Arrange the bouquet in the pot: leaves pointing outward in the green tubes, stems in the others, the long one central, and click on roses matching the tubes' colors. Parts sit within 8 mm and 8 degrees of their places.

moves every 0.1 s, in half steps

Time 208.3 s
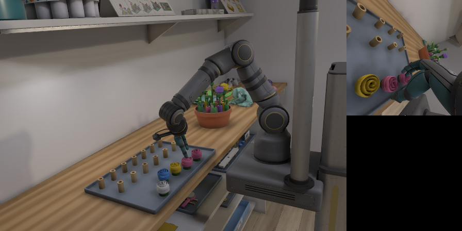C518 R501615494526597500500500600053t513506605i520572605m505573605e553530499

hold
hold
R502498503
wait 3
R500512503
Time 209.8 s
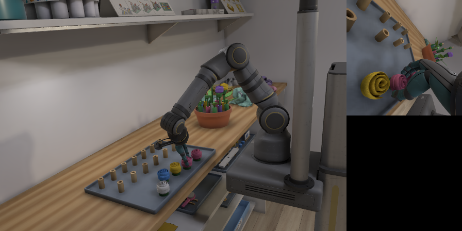C518 R501623495526597500499500600045t513510605i520568605m505568605e549532500

Rt500504500i500495500m500495500
R501500502t500504500i500495500m500495500
Rt500499500i500495500m500495500
Rt500506499i500497499m500497499
Rt501520496i499492498m500493497
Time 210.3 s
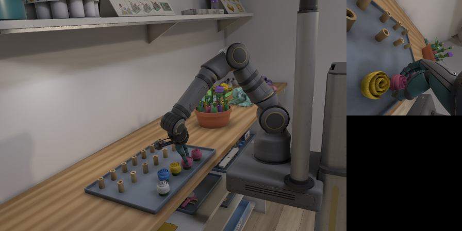C518 R502623495526597500499500600040t513511605i520563605m505563606e549532500

Rt503532491i499488497m500488495
Rt503533490i498486497m500486495
Rt503533490i498483496m500484495
R500496503t503532490
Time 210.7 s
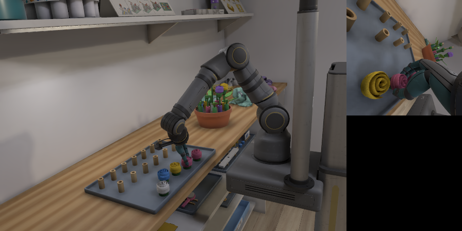C518 R502623495526597500499500600036t513514604i520563605m505563605e549532500

R500480503
R500460510
R497436531499498498500
R497422558499496498500
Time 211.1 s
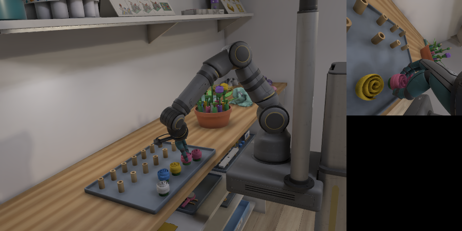C518 R501619495526597500500500600036t513514604i520563605m505563605e552530500

R497420586
R499426606500494500500
R501436619
R503442625502494499500
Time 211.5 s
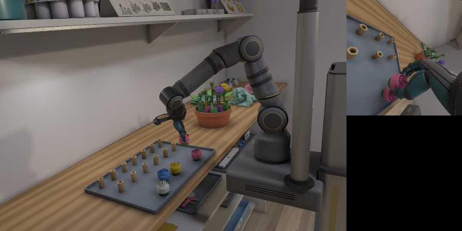C518 R501605512526597500496501600036t513514604i520563605m505563605e562526501

R509448628502494499500
R512452628500494500500
R518454629501494502500
R522454629501494502500
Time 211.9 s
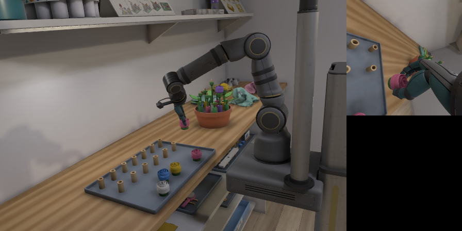C518 R503596534526596501493501600036t513514604i520563605m505563605e569524502

R528454627
R532454626502494499500
R536454624502494499500
R540454623500494500500
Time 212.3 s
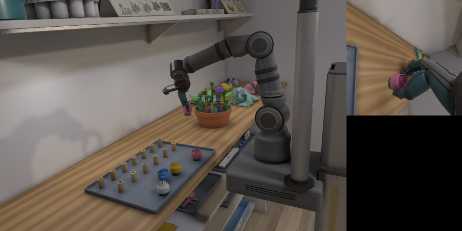C518 R508588556526596502490501599036t513514604i520563605m505563605e573523503

R545454620500494500500
R550452619501494502500
R554454616503494500500
R559454615
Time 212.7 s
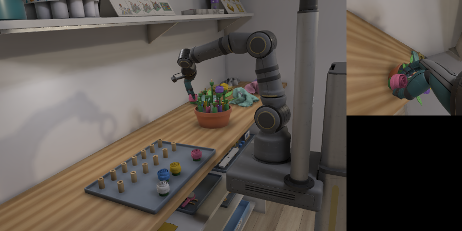C518 R515581574526597503487501599036t513514604i520563605m505563605e575523505

R560458607502496499500
R558460601500494500500
R554466587
R550472575500496500500
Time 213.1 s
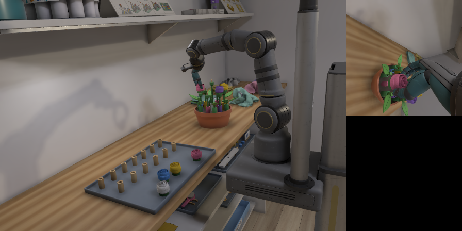C518 R527573594526597504483501599036t513514604i520563605m505563605e574524509

R543480561
R536488551502498499500
R525496536
R517504525
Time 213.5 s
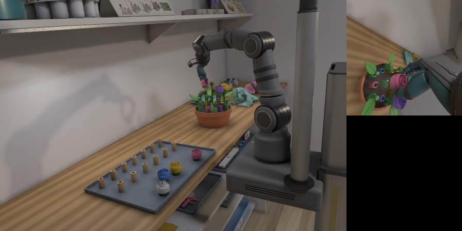C518 R534571603526596504482500598036t513514604i520563605m505563605e574524512

R508510511
R503512505
R501512502
R500510500
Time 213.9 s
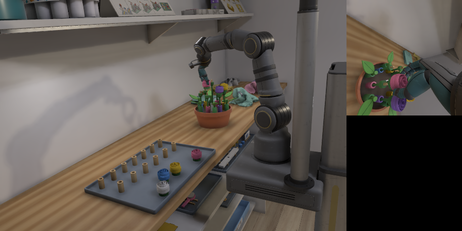C518 R535573605526596505482500598036t513514604i520563605m505563605e574524512

R500508500
R498506501
R498506501
hold
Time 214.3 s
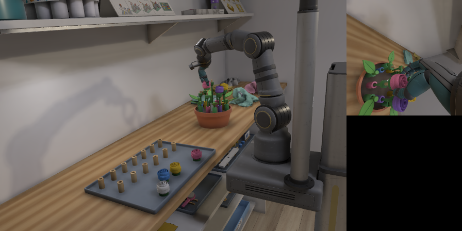C518 R535574605526596505482500598036t513514604i520563605m505563605e574524512

hold
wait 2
R501500502
R501504502500500503500
R504512502497500507500
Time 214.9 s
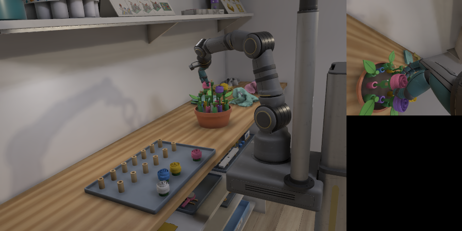C518 R535575605526597505482500598036t513514604i520563605m505563605e574524512

R506518501497502507500
R504524499
R500526500
R498526501
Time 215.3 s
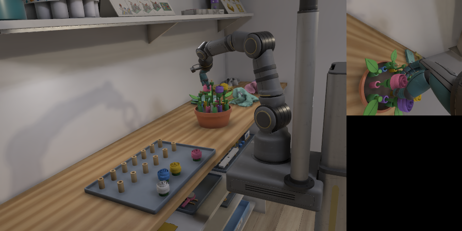C518 R536579605523597504483501599036t513514604i520563605m505563605e574524512

R498524501
R500524500
R500522500
R500520500
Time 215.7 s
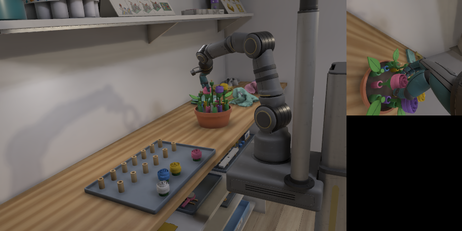C518 R536581605523597504483500599036t513514604i520563605m505563605e574524512

R498520501
hold
R500514503
R501506502
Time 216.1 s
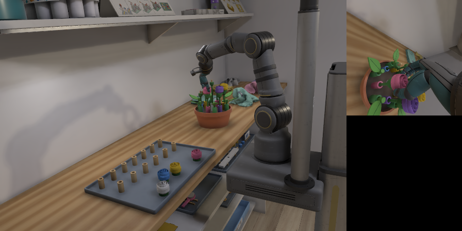C518 R535582604523597504483500599036t512514604i520563605m505563605e574524512

R501498502
R501490502
R500486503
hold
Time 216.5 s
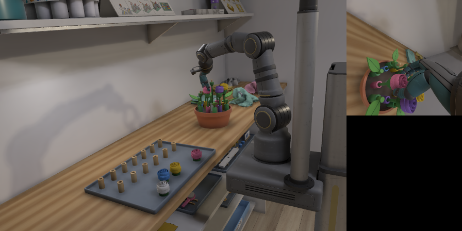C518 R536580605523597504483500599036t513514604i520563605m505563605e574525512

hold
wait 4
R499500498
hold
hold
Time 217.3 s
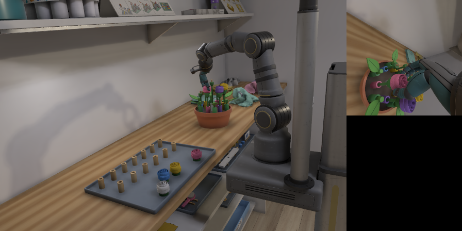C518 R536580604523597504483500599036t513514604i520563605m505563605e574524512

R498500501
Rt502532490
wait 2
R500506500
R500510500t501525494i499487498m500488497
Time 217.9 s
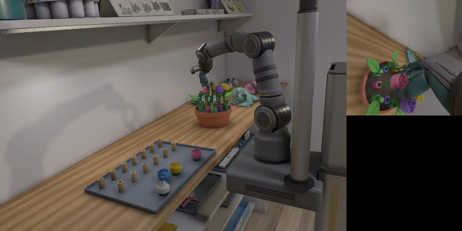C518 R535580604523597504483500599036t512514604i520563605m505563605e574524512

R500510500t500509499i500496499m500496499
R500508503t500499500i500501500m500501500
Rt500499500
Rt500499500i499502500m500502500
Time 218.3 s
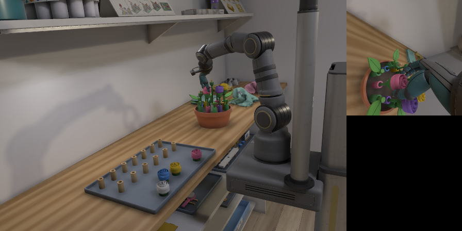C518 R535581605523597504483500599040t512512604i520565605m506565605e574524512

Rt500499500i500502500m500502500
R500498500t501494500i500506500m500506500
R500480500t501493500i500507500m500507500
R499462498t500496500i500505500m500505500
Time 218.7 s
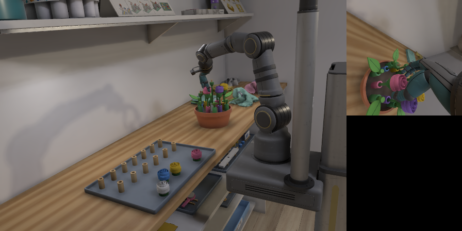C518 R535580605523597504483500599052t513506605i520571605m506571605e574524512

R494444495t500499500
R485440486498498501500
R466450465500498503500
R447466442500496503500
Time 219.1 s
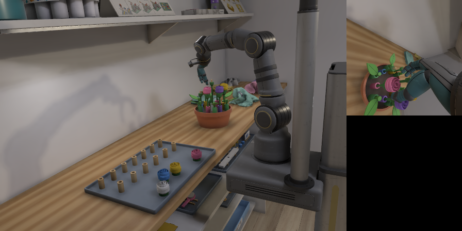C518 R532571601522597503482501598053t513506605i520572605m506572605e575524511

R429490420499496506500
R422508406499496506500
R420524400497496507500
R422532396499496506500
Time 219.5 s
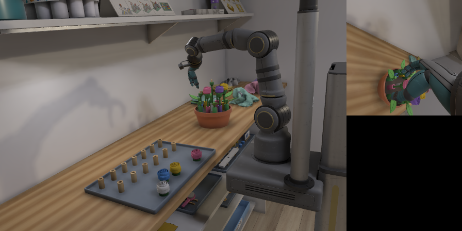C518 R519572585519598504479500598053t513506605i520572605m506572605e576523506

R425536394497496507500
R430540393499494506500
R433540391497494507500
R435540390
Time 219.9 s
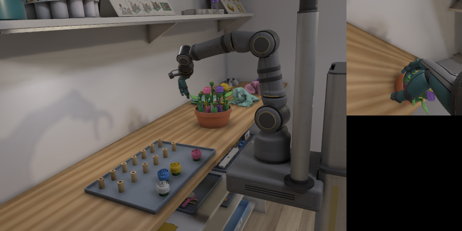C518 R506579566515599504476500597053t513506605i520572605m506572605e576523503

R439540389497496507500
R442540387497496507500
R447540383497494507500
R452540382496494505500
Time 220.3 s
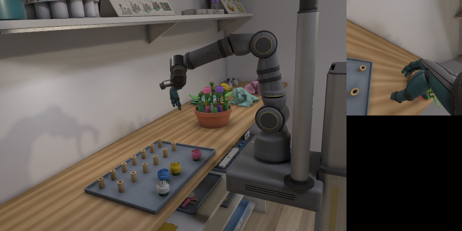C518 R496586546511599503474500597053t513506605i520572605m506572605e575523501

R455540380496494505500
R458540381497496507500
R461540378497496507500
R465540378497496507500
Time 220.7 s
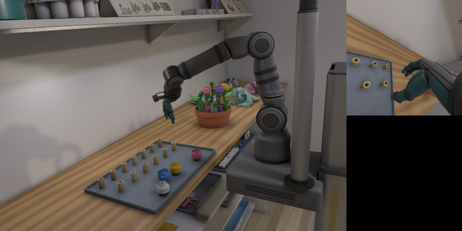C518 R488593525508600503471500596053t513506605i520572605m506572605e571524501

R470540377496494505500
R473540375496494505500
R478540374496494505500e451514500
R480538375497496507500
